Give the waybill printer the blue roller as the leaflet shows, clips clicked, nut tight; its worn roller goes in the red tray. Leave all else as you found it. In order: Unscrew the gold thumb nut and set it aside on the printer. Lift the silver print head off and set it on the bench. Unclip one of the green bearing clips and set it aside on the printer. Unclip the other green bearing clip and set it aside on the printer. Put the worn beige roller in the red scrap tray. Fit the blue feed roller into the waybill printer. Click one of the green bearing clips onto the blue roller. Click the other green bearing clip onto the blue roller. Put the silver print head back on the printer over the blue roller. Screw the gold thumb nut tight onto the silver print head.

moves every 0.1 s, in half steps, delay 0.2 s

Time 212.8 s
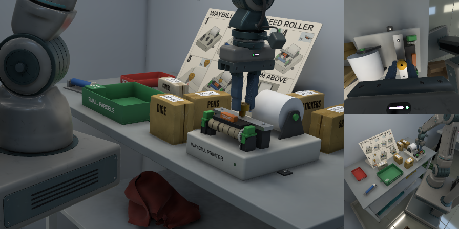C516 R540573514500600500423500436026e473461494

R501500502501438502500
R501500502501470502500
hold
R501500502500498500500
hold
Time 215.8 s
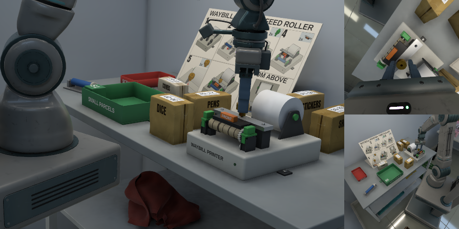C516 R540573514500600500523500597036e472461503

R500500500499626498500
R500500500499626498500
R500498500500622500500e497500510
R500500500500590500500
R500500500500554500500
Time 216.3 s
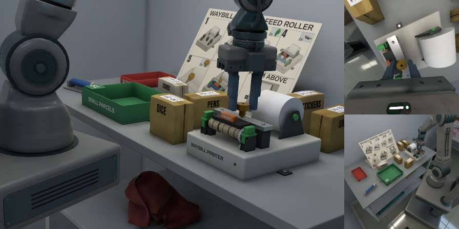C516 R540573514500600500597500523036e471461508

R500500500500526500500
R500500500500512500464
hold
hold
hold
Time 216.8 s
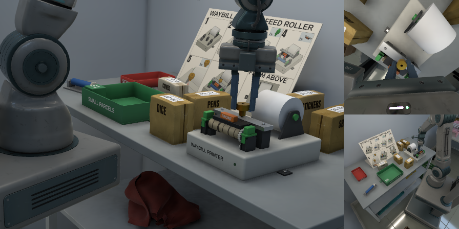C516 R540573514500600501599500485026e471461509

R500500500500494500500
R500498500500468500500
R500496500500434500500
R500496500500402500500
R500496500500384500500
R500496500500374500500
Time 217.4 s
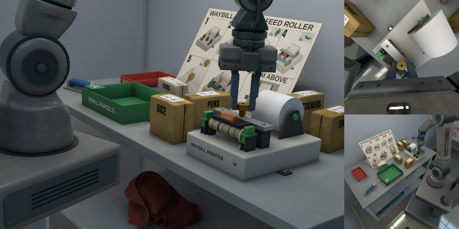C516 R540573514500600500600500508026e471461508

R502496499500372500500
R502496499500372500500
R502496499500372500500
R502496499500372500500
R503496501501372502500
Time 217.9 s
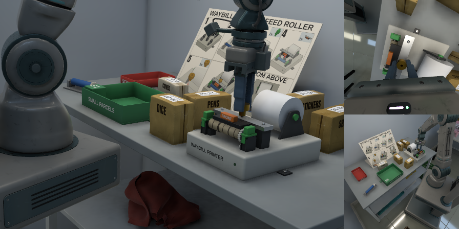C516 R540573514500600500541500591026e472461504

R503494501501372502500
R503494501503372501500
R503494501502372499500
R501494502502372499500
R501494502502372499500
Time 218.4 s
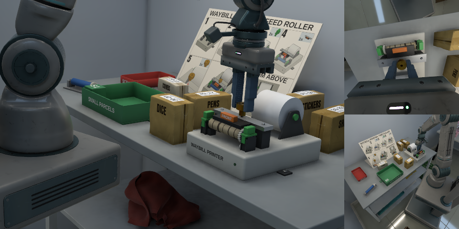C516 R540573514500600499436500577026e472461501

R501494502503372501500
R501494502503372501500e503502475
R501494502503372501500
R499494503503372501500
R499494503503374501500
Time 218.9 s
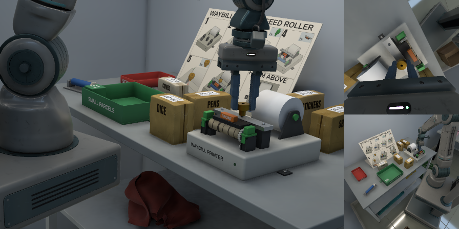C516 R540573514500600499403500476026e473461496

R499492503503388501500
R499496503501410502500
R500500500500446500500
hold
R498500501
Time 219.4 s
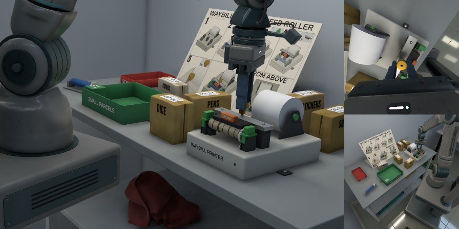C516 R541572514500600500468500405026e473461492

R498500501500500500500
hold
R498490501
R498482501501502502500
R501478502500512500500
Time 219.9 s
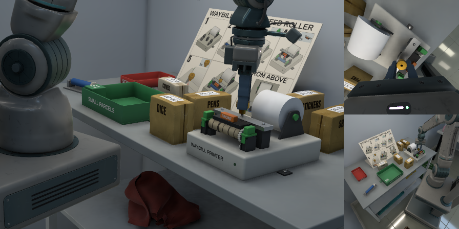C516 R541572514500600500477500403026e473461492

R503482503500526500500
R509490505500552500500
R511496506500576500500
R512500508498596501500
R513500510498604501500
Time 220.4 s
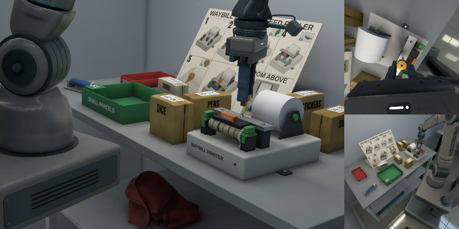C516 R541568515500600500453500412026e471461493

R513500512498608501500
R515498511500608500500
R514498509500608500500
R514500509498608501500
R514500509498606501500
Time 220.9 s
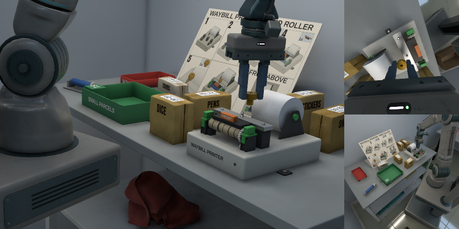C516 R545568517500600500401500484026e474461497

R513502510498600501500
R510504509499582498500
R507514506499558498500
R503542503500532500500
R502570499
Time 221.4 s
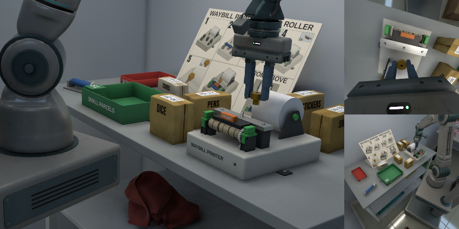C516 R548569520500600500421500562026e476463501

R500576500e543522500
R500562500500500500500
R500540500
R500524500
hold
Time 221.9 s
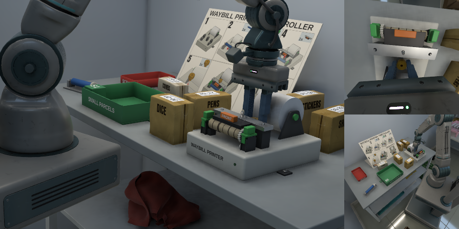C516 R548584520499600500427499569026e485467503

hold
R500502500500500500514
hold
hold
hold
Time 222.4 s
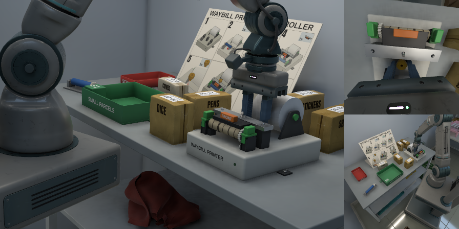C516 R548586520500600500427500569040e486468503

R500496500
R500478500
R499456498
R494442496500502500500
R488442492500504500506
R470458479500510500500
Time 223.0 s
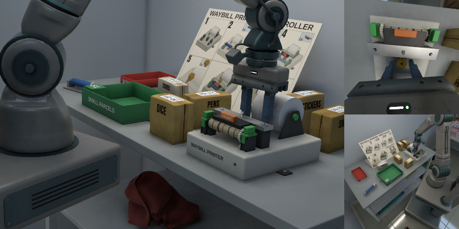C516 R548582520499600500427500569040e484467503

R452478465500516500506
R439492455500520500500
R440498457500520500500
R455504466500514500500
R472510479500508500500
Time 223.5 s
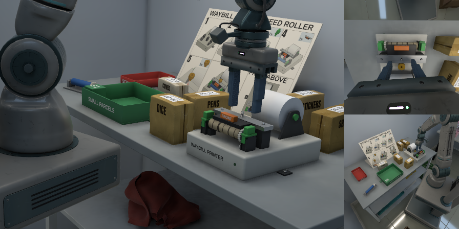C516 R540573513500600500435500576052e472461500

R488518492
R497520499500502500503
R500516500
R500508500
hold
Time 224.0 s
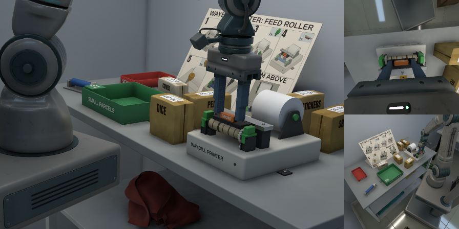C516 R533576509500600500440500580054e468459499

hold
R500500500500500500460
R500500500500500500460
R500500500500500500461
hold
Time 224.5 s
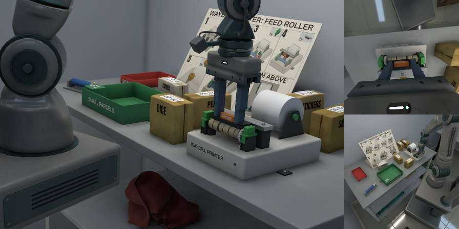C516 R533577509500600500441500580039e469459499

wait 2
R500484500
R500470500
R502462499
R505468496500504500500
R517480483500518500500
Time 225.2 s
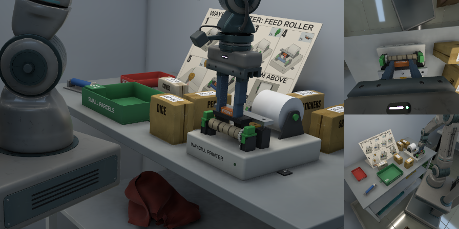C516 R533573509500600500441500580039e467459499

R530492467500536500500
R545498446500556500500
R559500432500572500500
R568500422500582500500
R568502422498584501500
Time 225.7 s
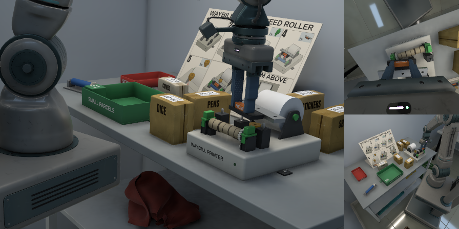C516 R540570501500600500467500594039e468459498

R564502428497578499500
R555508438499568498500
R538532455499548498500
R522560474500528500500
R509592490e554532490
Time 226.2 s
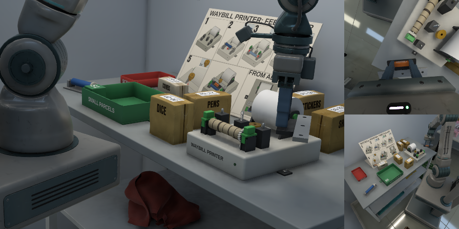C516 R556571483500600500532500595039e482465496

R503608497
R499600498499500498500
R499576503
R498546501
R498526501
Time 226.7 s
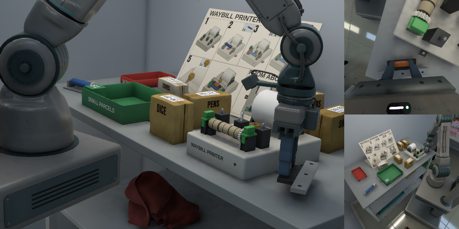C516 R558594480500600500540500592039e496474494

R500510500
hold
hold
R500504500500500500515
hold
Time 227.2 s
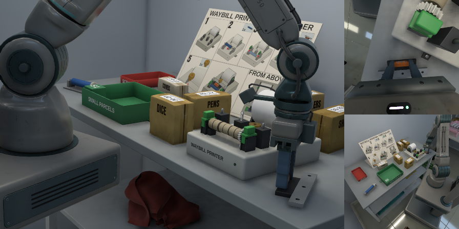C516 R558599480501600500540500592039e499476493

hold
hold
R501486502
R501458502
R500422500500498500500
R498392501500496500500
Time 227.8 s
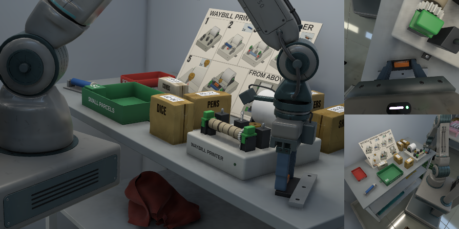C516 R558599480500600500540500592054e499476494

R495396504500482500497
R491426510501458502500
R486462514501434502500
R485486517500420500500
R481496518500414500495
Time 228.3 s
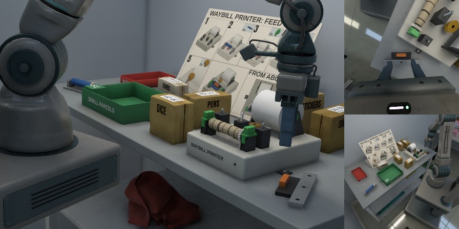C516 R557577481501600500527500596051e486468494

R479500519500412500500
R481500518500410500497
R481500518500410500500
R482500520500410500500
R481500518500410500500
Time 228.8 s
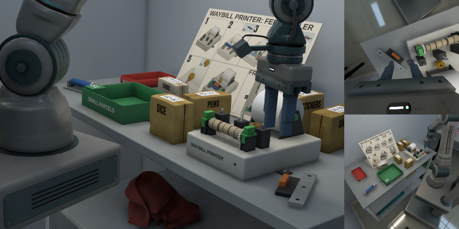C516 R552575486500600500454500589043e481465492

R479500519501410502495
R481500518501410502500
R481500518500410500497
R481500518500410500500
R479500519500412500497
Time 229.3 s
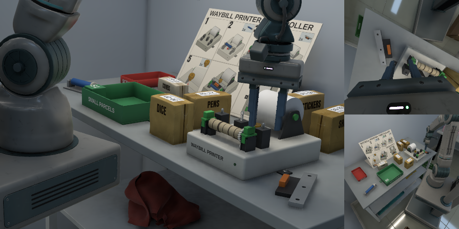C516 R548575490500600500405500530038e478463489

R482500520502412499500
R485500517502420499500
R487504511500438500500
R492512507500462500500e502502488
R495520504500482500500
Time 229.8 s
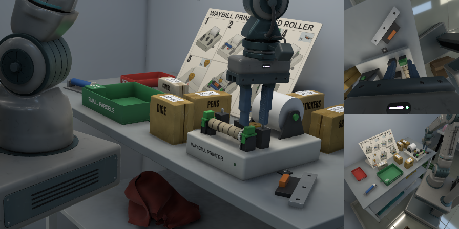C516 R543575495500600500410500455032e474462488

R498522501
R501514502
R501506502500502500468
hold
hold
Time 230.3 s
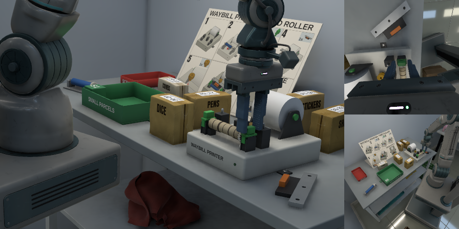C516 R542579496500600500420500440032e476463486

hold
hold
hold
hold
hold
hold
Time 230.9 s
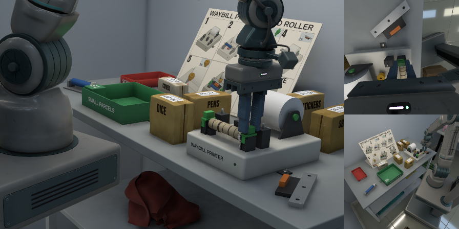C516 R542579496500600500419500441021e476463486

hold
R500490500
R500480500
R500468500
R502454499
R505458502
R514458509
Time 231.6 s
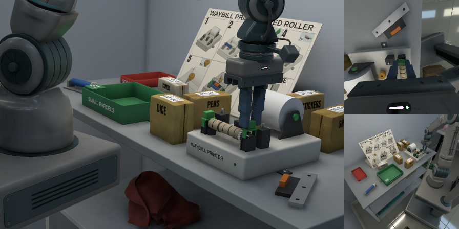C516 R542575496501600500419501441021e474462487

R534468521
R554486535
R573504542
R573514544
R554534533
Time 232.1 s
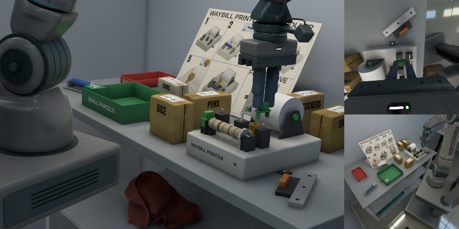C516 R550568501500600500420500441021e475462488

R531556518
R511562506
R501556504
R498540501
R500526500
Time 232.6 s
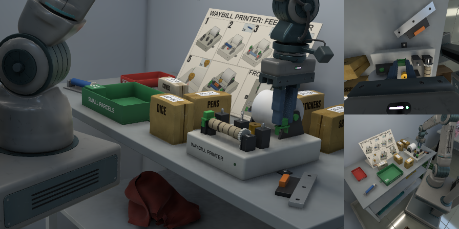C516 R560579507500600500419500441021e489470489

hold
hold
hold
R500502500500500500510
hold
hold
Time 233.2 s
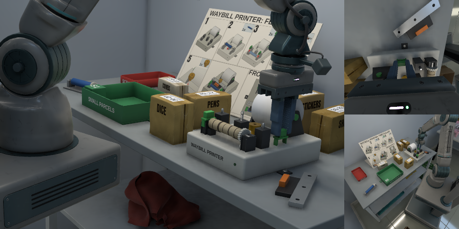C516 R560583507500600500419500441021e492471489

hold
R500486500
R500462500
R493446503
R481446507
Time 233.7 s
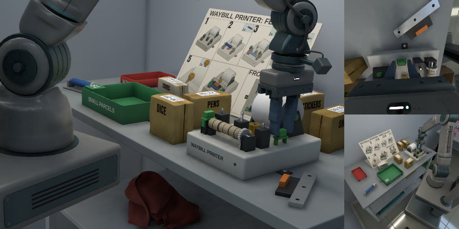C516 R560582507500600500419500441031e492471489

R459464516
R430482525
R402496536
R388498544
R388500544
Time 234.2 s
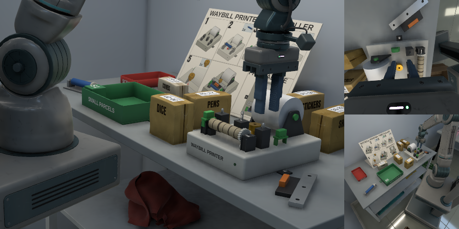C516 R549573511501600500419500441031e481465491

R399500539
R423508528
R455520516
R480528508
R494530502
